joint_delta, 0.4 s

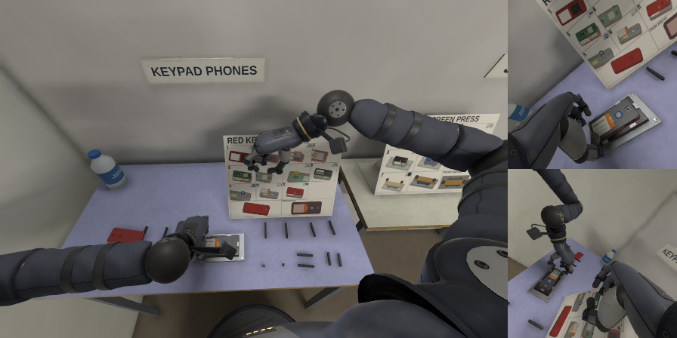R joints 65 68 -64 121 112 -53 -30, 424 -151 223, -2 26 -96, 29 93 25, 10, tips 17 30 107, 18 65 107, 7 44 74, -10 40 66, -21 39 60. L joints 63 33 -100 133 20 -86 88, 370 37 51, 0 0 -100, -96 29 0, 20, tips 17 -22 107, 17 -72 108, 7 -43 74, -10 -40 66, -22 -39 59. Torso joints 698. Base. Head -19 49. Camera 124 -25 608, 62 -21 -75, -32 -95 0

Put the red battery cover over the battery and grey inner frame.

R500499500500499500501500t500500500i500500500m500500500r500500499l500500500 L529542521503540540475511t499507501i499493500m500500500r500500500l500500500 B500500500 E500500
